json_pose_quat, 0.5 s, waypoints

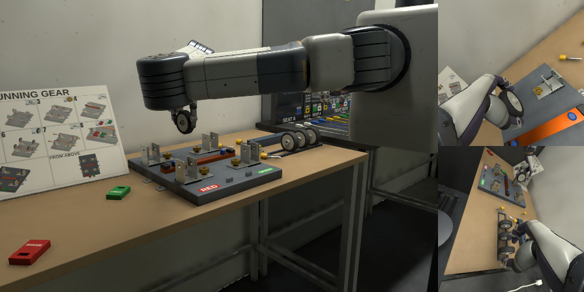R 369 -355 1001, 0 0 -100, 58 82 0, 40, tips 15 19 124, 24 74 126, 6 74 125, -10 40 66, -22 39 59. L 621 146 972, -1 0 -100, -99 15 1, 66, tips 15 -5 125, 24 -85 125, 6 -88 125, -10 -43 56, -22 -41 51. Base. Camera -167 830 1164, 66 -70 -25, -73 -68 -2
{"right": {"position": [0.369, -0.355, 1.001], "rotation": [0.000, 0.302, 0.953, 0.000], "gripper": 0.040, "thumb": [0.015, 0.019, 0.124], "index": [0.024, 0.074, 0.126], "middle": [0.006, 0.074, 0.125], "ring": [-0.010, 0.040, 0.066], "little": [-0.022, 0.039, 0.059]}, "left": {"position": [0.621, 0.146, 0.972], "rotation": [0.002, 0.650, -0.760, -0.002], "gripper": 0.066, "thumb": [0.015, -0.005, 0.125], "index": [0.024, -0.085, 0.125], "middle": [0.006, -0.088, 0.125], "ring": [-0.010, -0.043, 0.056], "little": [-0.022, -0.041, 0.051]}, "base": [0.000, 0.000, 0.000]}

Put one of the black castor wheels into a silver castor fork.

{"right": {"thumb": [0.014, 0.019, 0.124], "middle": [0.006, 0.075, 0.125], "little": [-0.021, 0.039, 0.059]}, "left": {"position": [0.670, 0.250, 0.962], "rotation": [0.001, 0.651, -0.759, -0.002], "gripper": 0.051, "thumb": [0.015, -0.022, 0.125], "index": [0.023, -0.078, 0.125], "middle": [0.006, -0.077, 0.124], "ring": [-0.011, -0.042, 0.056], "little": [-0.021, -0.041, 0.052]}}
